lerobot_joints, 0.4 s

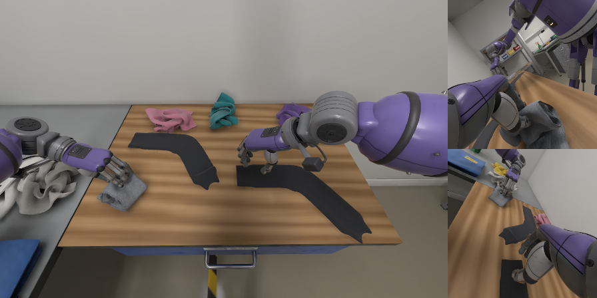R joints 99 56 -86 122 72 -49 8, 436 -83 914, 1 1 -100, 49 87 1, 35, tips 15 22 125, 21 71 125, 4 71 125, -13 72 121. L joints 74 66 -65 77 139 -83 -106, 413 288 867, -7 -39 -92, 16 90 -40, 5, tips 14 -28 125, 21 -48 125, 6 -48 126, -13 -48 122. Torso joints 426. Base. Head 0 50. Camera 165 0 1303, 64 0 -77, 0 -100 0
{"right_j1.pos": 99.4, "right_j2.pos": 56.0, "right_j3.pos": -86.1, "right_j4.pos": 122.5, "right_j5.pos": 71.7, "right_j6.pos": -49.2, "right_j7.pos": 7.9, "right_grip.pos": 36, "right_thumb_x.pos": 15.4, "right_thumb_y.pos": 21.7, "right_thumb_z.pos": 124.8, "right_index_x.pos": 20.8, "right_index_y.pos": 71.1, "right_index_z.pos": 125.1, "right_middle_x.pos": 4.0, "right_middle_y.pos": 71.4, "right_middle_z.pos": 125.2, "right_ring_x.pos": -12.6, "right_ring_y.pos": 71.5, "right_ring_z.pos": 121.5, "left_j1.pos": 74.0, "left_j2.pos": 66.5, "left_j3.pos": -64.9, "left_j4.pos": 76.7, "left_j5.pos": 138.8, "left_j6.pos": -82.6, "left_j7.pos": -106.3, "left_grip.pos": 5, "left_thumb_x.pos": 13.6, "left_thumb_y.pos": -27.9, "left_thumb_z.pos": 124.6, "left_index_x.pos": 21.2, "left_index_y.pos": -47.8, "left_index_z.pos": 124.8, "left_middle_x.pos": 6.3, "left_middle_y.pos": -48.5, "left_middle_z.pos": 126.4, "left_ring_x.pos": -12.8, "left_ring_y.pos": -47.7, "left_ring_z.pos": 122.4, "t1.pos": 425.6, "forward.pos": 0.0, "left.pos": 0.0, "turn_left.pos": 0.0, "pan.pos": -0.1, "tilt.pos": 49.9}

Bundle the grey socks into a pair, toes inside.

{"right_j1.pos": 99.4, "right_j2.pos": 56.0, "right_j3.pos": -86.1, "right_j4.pos": 122.4, "right_j5.pos": 71.7, "right_j6.pos": -49.2, "right_j7.pos": 7.9, "right_grip.pos": 36, "right_thumb_x.pos": 15.3, "right_thumb_y.pos": 21.5, "right_thumb_z.pos": 124.6, "right_index_x.pos": 20.9, "right_index_y.pos": 71.0, "right_index_z.pos": 125.1, "right_middle_x.pos": 4.0, "right_middle_y.pos": 71.3, "right_middle_z.pos": 125.1, "right_ring_x.pos": -12.6, "right_ring_y.pos": 71.6, "right_ring_z.pos": 121.4, "left_j1.pos": 71.8, "left_j2.pos": 66.2, "left_j3.pos": -63.5, "left_j4.pos": 70.0, "left_j5.pos": 141.8, "left_j6.pos": -85.8, "left_j7.pos": -110.1, "left_grip.pos": 0, "left_thumb_x.pos": 18.0, "left_thumb_y.pos": -60.8, "left_thumb_z.pos": 112.9, "left_index_x.pos": 18.7, "left_index_y.pos": -30.1, "left_index_z.pos": 116.9, "left_middle_x.pos": 4.6, "left_middle_y.pos": -38.8, "left_middle_z.pos": 120.9, "left_ring_x.pos": -12.5, "left_ring_y.pos": -47.6, "left_ring_z.pos": 121.9, "t1.pos": 425.6, "forward.pos": 0.0, "left.pos": 0.0, "turn_left.pos": 0.0, "pan.pos": -0.1, "tilt.pos": 49.8}
